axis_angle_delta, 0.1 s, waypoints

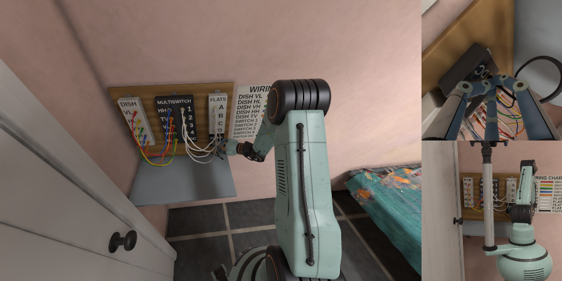R 549 -93 971, 82 44 -38, -55 80 -25, 0, tips 0 0 142, 9 4 146, -8 5 146. Base. Head -25 43. Camera 44 176 1544, 66 -31 -69, -42 -91 0

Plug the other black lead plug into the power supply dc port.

position: -0.3 0.1 0.0; rotation: 0.91 -0.37 -0.19 0.2; gripper: 3.8; thumb: 0.0 2.0 -1.6; index: -3.5 -1.9 -3.3; middle: 3.5 -2.1 -3.4
base: 0.0 0.0 0.0
head: 0.2 0.0
